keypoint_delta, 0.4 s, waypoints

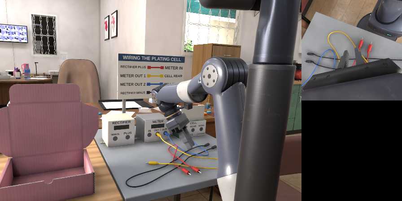R 163 313 806, 51 83 -24, -44 1 -90, 22. Base. Camera 396, 1 18 98, 100 -3 0

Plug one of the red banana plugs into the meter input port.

R541511482470506445439506470
